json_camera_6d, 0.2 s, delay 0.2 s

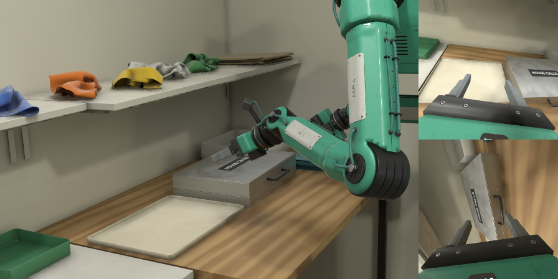R 311 11 1894, -70 51 50, 54 84 -11, 80. L 45 41 1582, -68 36 63, 61 -19 77, 80. Base. Camera 585, -4 -98 -21
{"right": {"position": [0.311, 0.011, 1.894], "rotation": [0.473, -0.196, 0.859, 0.539, 0.836, -0.106], "gripper": 0.080}, "left": {"position": [0.045, 0.041, 1.582], "rotation": [-0.403, -0.911, 0.089, 0.609, -0.194, 0.769], "gripper": 0.080}, "base": [0.000, 0.000, 0.000]}

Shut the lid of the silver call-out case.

{"right": {"position": [0.309, 0.012, 1.894], "rotation": [0.474, -0.195, 0.859, 0.537, 0.837, -0.106], "gripper": 0.080}, "left": {"position": [0.045, 0.040, 1.582], "rotation": [-0.403, -0.911, 0.089, 0.609, -0.195, 0.769], "gripper": 0.080}, "base": [0.000, 0.000, 0.000]}
